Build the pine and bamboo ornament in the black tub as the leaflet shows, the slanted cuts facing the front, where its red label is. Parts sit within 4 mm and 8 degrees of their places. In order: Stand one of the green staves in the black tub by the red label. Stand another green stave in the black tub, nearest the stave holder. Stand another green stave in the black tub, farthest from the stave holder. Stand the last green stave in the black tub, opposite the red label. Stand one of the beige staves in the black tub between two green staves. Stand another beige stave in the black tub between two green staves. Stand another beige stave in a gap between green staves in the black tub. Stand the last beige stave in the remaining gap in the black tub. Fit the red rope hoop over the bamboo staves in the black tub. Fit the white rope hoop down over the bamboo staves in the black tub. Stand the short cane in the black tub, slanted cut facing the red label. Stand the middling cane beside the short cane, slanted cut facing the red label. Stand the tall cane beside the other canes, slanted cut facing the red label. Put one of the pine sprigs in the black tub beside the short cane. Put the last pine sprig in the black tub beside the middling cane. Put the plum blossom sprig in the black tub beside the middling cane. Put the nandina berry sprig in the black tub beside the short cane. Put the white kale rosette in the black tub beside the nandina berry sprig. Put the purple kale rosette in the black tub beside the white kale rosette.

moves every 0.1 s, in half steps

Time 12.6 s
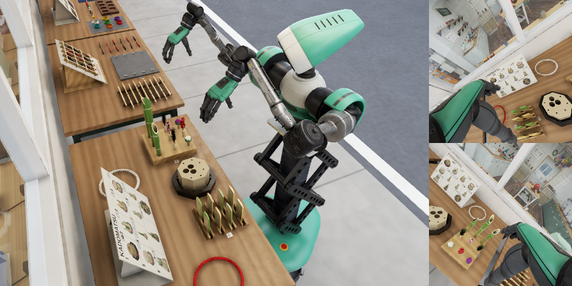C542 R455691613501600501415501448096t515488623i521606624m504606625r487607622l472604602e516709648 L496681497501600499585500552096t515512623i521394624m504394625r487393622l472396602e565673446

B498461440
B499470453
B500480470
hold
hold
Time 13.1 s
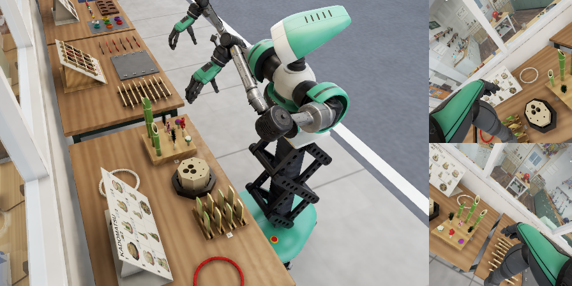C542 R459691639500600500409501458096t515488623i521606624m504606625r487607622l472604602e525709669 L485681519501600499591500542096t515512623i521394624m504394625r487393622l472396602e545673463

hold
hold
hold
hold
hold
